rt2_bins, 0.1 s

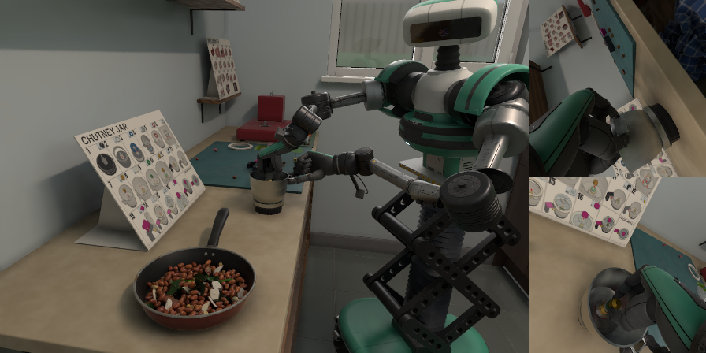R 550 -49 886, 0 1 -100, 66 -75 -1, 4, tips 16 34 124, 16 61 125, 7 45 63, -10 43 56, -22 42 51. L 484 -51 893, 95 3 -31, -3 100 1, 12, tips 15 -29 124, 15 -66 125, 6 -45 62, -10 -43 56, -22 -42 51. Base. Camera 799 934 1244, -22 -92 -32, -97 22 3

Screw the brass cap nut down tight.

0 128 128 128 128 128 123 255 128 128 128 128 128 128 128 128 128 128 128 128 128 128 128 128 128 128 128 128 128 255 128 128 128 128 128 128 128 128 128 128 128 128 128 128 128 128 128 128
